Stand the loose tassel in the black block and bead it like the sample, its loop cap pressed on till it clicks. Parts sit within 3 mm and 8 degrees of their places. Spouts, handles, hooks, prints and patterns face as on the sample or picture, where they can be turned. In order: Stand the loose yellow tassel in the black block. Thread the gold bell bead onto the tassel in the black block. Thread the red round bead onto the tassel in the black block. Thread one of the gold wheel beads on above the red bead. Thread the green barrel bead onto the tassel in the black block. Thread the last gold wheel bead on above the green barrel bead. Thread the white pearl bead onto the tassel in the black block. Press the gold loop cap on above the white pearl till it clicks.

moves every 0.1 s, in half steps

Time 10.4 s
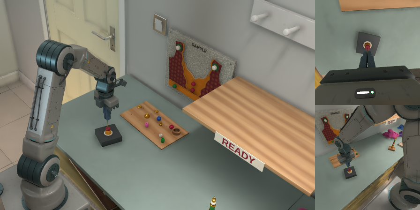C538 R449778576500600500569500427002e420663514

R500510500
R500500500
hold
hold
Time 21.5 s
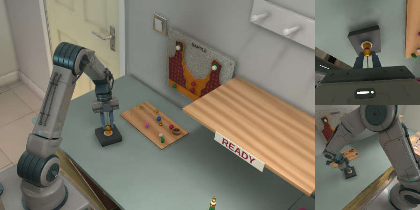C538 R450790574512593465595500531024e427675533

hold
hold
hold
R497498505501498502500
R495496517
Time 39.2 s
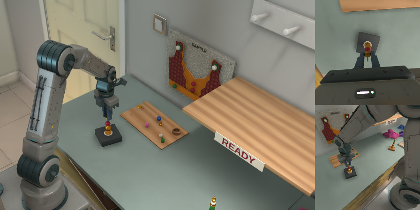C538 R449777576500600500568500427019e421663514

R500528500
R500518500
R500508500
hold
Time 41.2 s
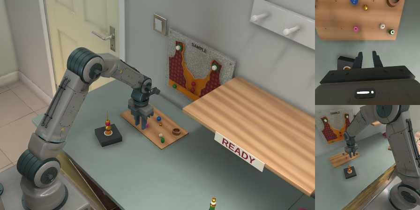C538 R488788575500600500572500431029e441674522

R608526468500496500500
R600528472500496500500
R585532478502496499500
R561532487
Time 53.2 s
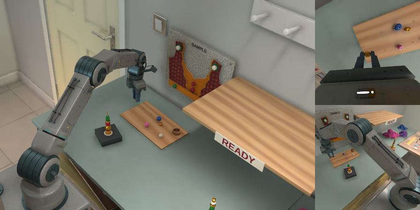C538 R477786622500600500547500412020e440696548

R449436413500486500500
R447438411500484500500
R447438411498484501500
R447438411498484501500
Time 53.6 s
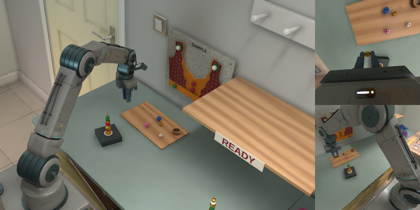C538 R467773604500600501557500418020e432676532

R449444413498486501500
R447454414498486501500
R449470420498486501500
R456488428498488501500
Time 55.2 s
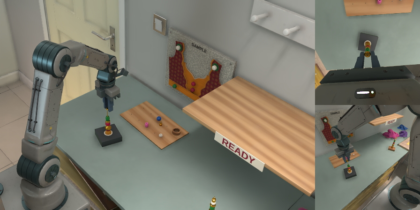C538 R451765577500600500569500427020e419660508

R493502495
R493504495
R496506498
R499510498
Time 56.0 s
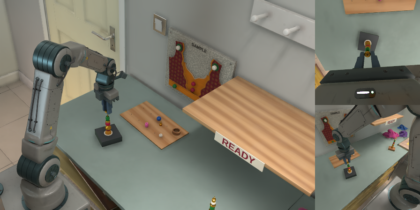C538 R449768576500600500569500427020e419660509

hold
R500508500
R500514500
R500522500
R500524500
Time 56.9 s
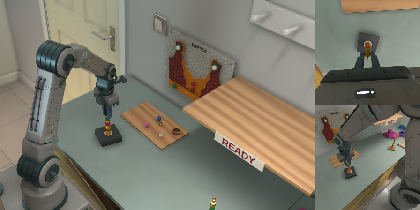C538 R449774576500600500569500427020e420662512

hold
R500500500500500500512
hold
hold
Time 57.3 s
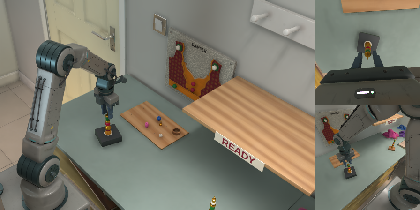C538 R449774576500600500569500427032e420662512

hold
R504500502
R512498508
R529496520
R547494534
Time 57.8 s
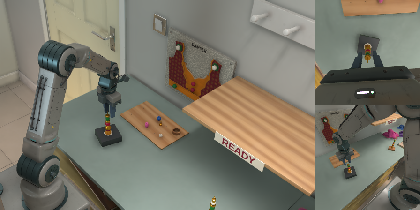C538 R453773579500600500569500427032e422662513

R569504532500500500497
R588520514
R601536499
R605542491
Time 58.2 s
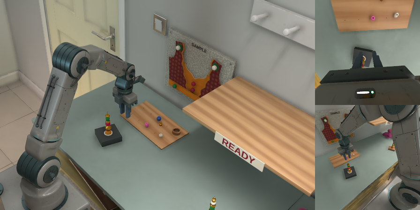C538 R471778582499600500569500427029e431668520

R604546489
R605546488
R605546488499500498500
R604546486
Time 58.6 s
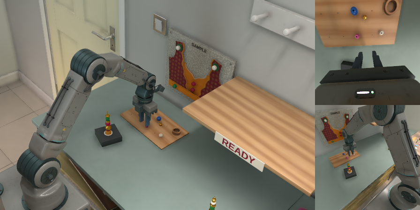C538 R492787580500600500569500427029e444676524

R594544489
R582542491
R562536497
R538528500
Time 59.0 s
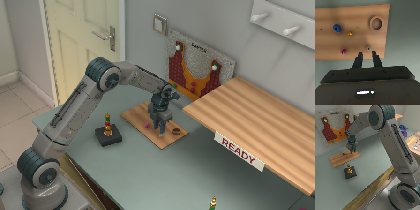C538 R507795579500600500569500427029e455686527

R518516501
R507506499
hold
R500500500
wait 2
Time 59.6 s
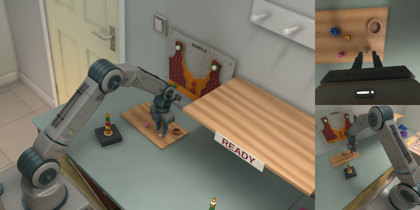C538 R509797579500600500569500427029e456688528

R500506500
R500514500
R499524498
R499528498
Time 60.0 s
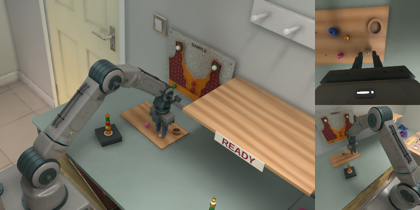C538 R509799579500600500569500427029e457689529

R500526500
R500520500
hold
hold
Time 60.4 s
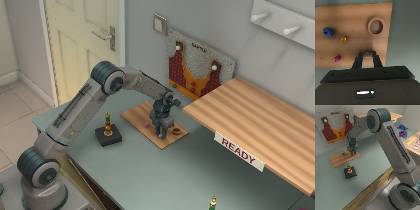C538 R509804579500600500569500427029e458691530

hold
R500500500
hold
R500500500500500500472
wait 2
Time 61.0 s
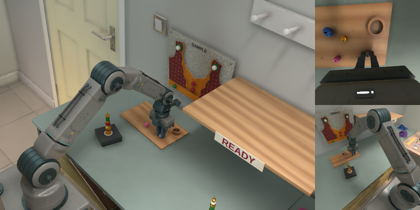C538 R509804579500600500569500427015e458691530

hold
R500494500
R500484500
R498464501
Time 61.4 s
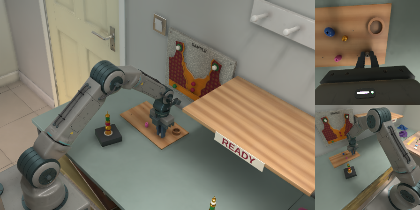C538 R509801579500600500569500427015e458690529

R497444500
R479430499
R450426499
R423428500
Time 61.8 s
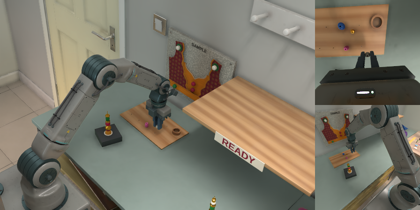C538 R502788578500600500569500427015e452683526

R408432499
R403436498
R403438498
R405436499
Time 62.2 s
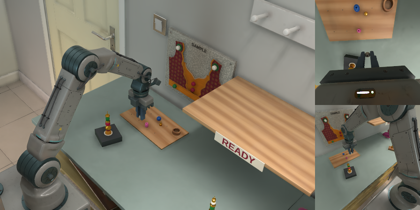C538 R483775578501600500569500427015e438671520

R403436500
R403442498
R403456498
R409472498
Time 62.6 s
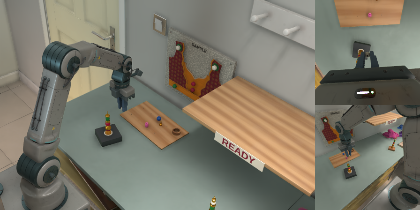C538 R463764577501600500569499427015e425663512

R419490501501500502500
R436502500
R454508501
R474506500
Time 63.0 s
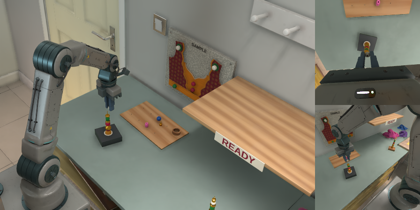C538 R451764577500600500569500427015e419660508

hold
hold
R500500500
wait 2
R498502497
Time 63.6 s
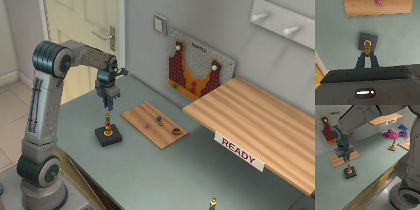C538 R451764577500600500569500427015e419660508

R496504495
R493504495
R493504495
R495506497
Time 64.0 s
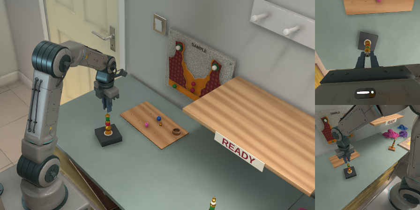C538 R450765576500600500569500427015e419660508

R499510498
R500512500
R500512500
R500510500
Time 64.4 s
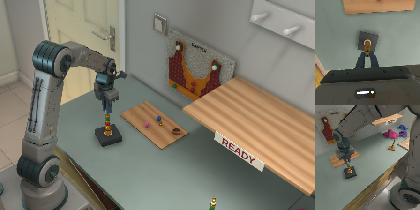C538 R449768576500600500569500427015e419660508

R500510500
R500510500
R500510500
R500510500
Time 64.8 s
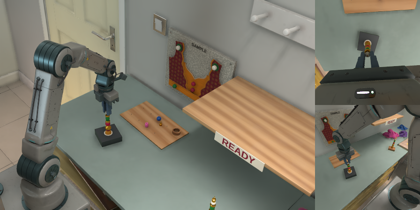C538 R449770576500600500569500427015e419661509

R502510499
R502510499
R500508500
R500506500
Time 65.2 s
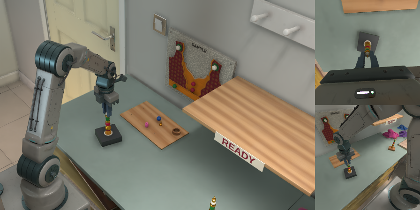C538 R449772576500600500569500427015e420661510

hold
hold
R500500500500500500510
hold
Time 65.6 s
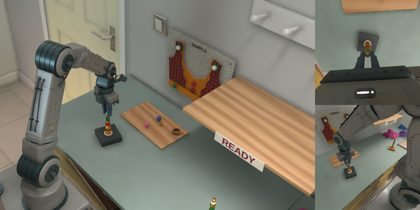C538 R449772576500600500569500427025e420661510

hold
hold
R505500503
R513498510500502500500
R529496523
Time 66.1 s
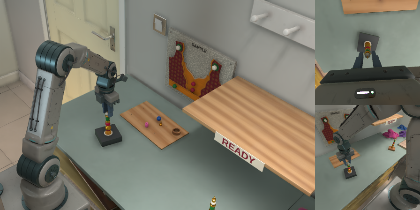C538 R450772577500600500568500427025e421662511

R548494538500504500500
R570504544500506500492
R588524540500508500500
R600542533500510500500e567546549
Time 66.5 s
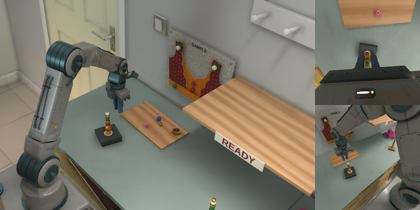C538 R463773585500600500565500424017e428667519

R605548529500510500500
R606548528500508500500
R604548527502508499500
R604550527502508499500
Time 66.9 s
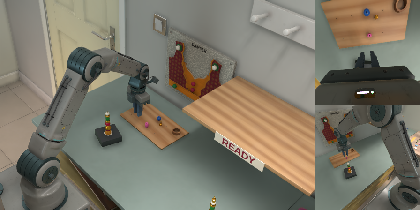C538 R484783591499600500560500420017e442678529

R604550527502508499500
R597548525500508500500
R583546524500508500500
R561540518502506499500
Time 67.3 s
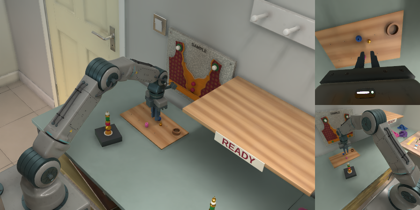C538 R503793596499600500556500417017e454693536

R538528513500504497500
R521516507
hold
hold
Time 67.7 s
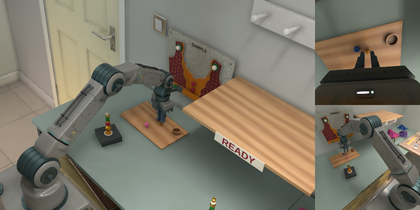C538 R509797598500600499554500416017e457699539

hold
hold
R500502500
R500508500
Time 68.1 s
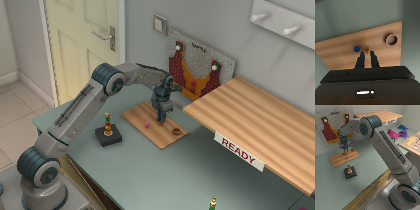C538 R509797598500600500554500416017e457699538

R500514500
R500518500
R500516500
R500512500
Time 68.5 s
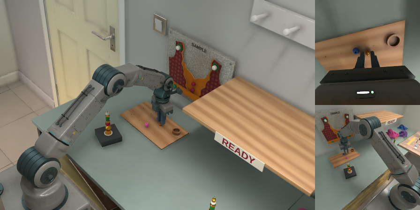C538 R509800598500600500554500416017e458700539

R500506500
hold
hold
R500500500500500500483
hold
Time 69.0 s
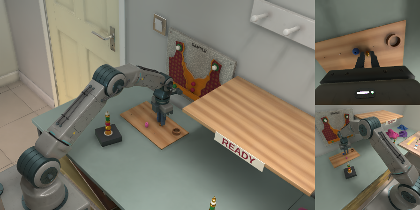C538 R509801598500600500554500416016e458701539

hold
hold
R500498500
R500488500
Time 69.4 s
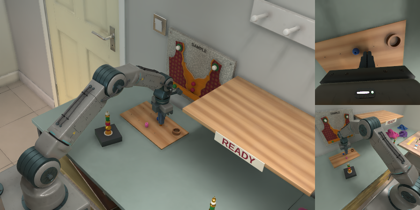C538 R509801598500600500554500416001e458701539

R500474500500498500500
R498456497500488500500
R492446496500476500500
R479440493500466500500
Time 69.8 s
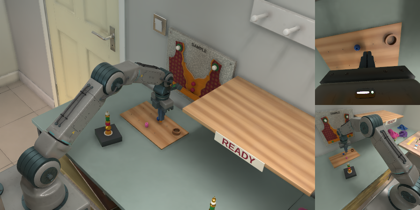C538 R508793598500600500561500421001e457697537

R466444489500462500500
R451450483500460500500
R440456479498458501500
R434460478498458501500
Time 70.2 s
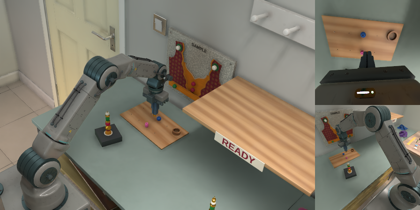C538 R499783595500600500580500441001e452686531

R433460480500458500500
R434460478500458500500
R434458478498458501500
R435460480498460501500
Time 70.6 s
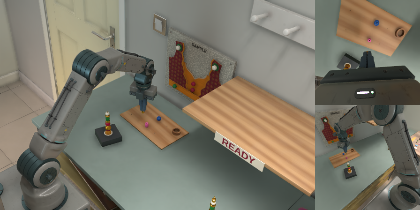C538 R486775591500600500594500467001e444676523

R434460478498460501500
R434460478500458500500
R433458480500458500500
R433460480500460500500
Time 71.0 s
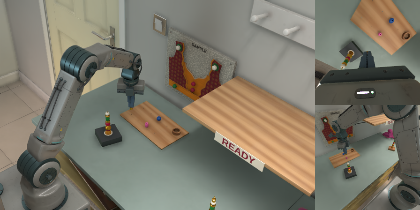C538 R473766586500600500600500495001e436668516

R433464480498460501500
R435472480498460501500
R437482479498462501500
R437494479500462500500
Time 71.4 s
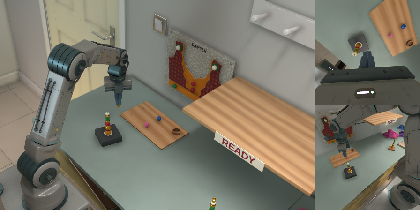C538 R459761582500600500597500523001e429663509

R437502479500464500500
R451506483500470500500
R466506489498480501500
R483504495
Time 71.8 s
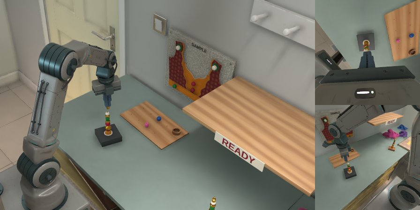C538 R449761578500600500590500543001e424660505

R494502499500498500500
hold
R502500499500500500500
hold
